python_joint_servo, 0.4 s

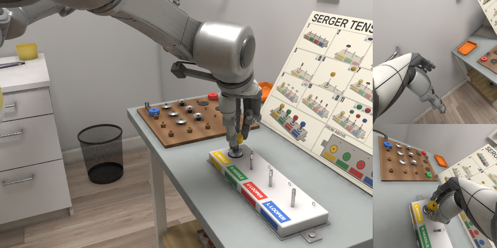R joints 112 76 -121 115 113 -24 -9, 626 -265 886, 1 0 -100, 62 79 0, 31, tips 15 27 134, 26 74 136, 6 74 135, -11 43 71. L joints 62 77 -23 123 79 -98 55, 583 339 1087, 0 0 -100, -100 0 0, 104, tips 9 10 133, 25 -112 135, 6 -113 135, -11 -113 131. Torso joints 571. Base. Camera 381 -900 1222, 20 89 -41, 97 -24 -4
right.servo_j([1.963, 1.332, -2.117, 2.006, 1.976, -0.427, -0.160])
right.gripper.move(0.031)
right.move_thumb(0.015, 0.027, 0.134)
right.move_index(0.026, 0.074, 0.136)
right.move_middle(0.006, 0.074, 0.135)
right.move_ring(-0.011, 0.043, 0.071)
left.servo_j([1.084, 1.346, -0.406, 2.148, 1.371, -1.710, 0.958])
left.gripper.move(0.104)
left.move_thumb(0.009, 0.010, 0.133)
left.move_index(0.025, -0.112, 0.135)
left.move_middle(0.006, -0.113, 0.135)
left.move_ring(-0.011, -0.113, 0.131)
torso.move(0.571)
base.move(0.000, 0.000, 0.000)

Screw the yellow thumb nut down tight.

right.servo_j([1.638, 1.249, -1.622, 1.651, 2.438, -1.040, -1.161])
right.move_thumb(0.014, 0.027, 0.134)
right.move_ring(-0.011, 0.043, 0.070)
left.servo_j([1.082, 1.346, -0.406, 2.149, 1.370, -1.709, 0.958])
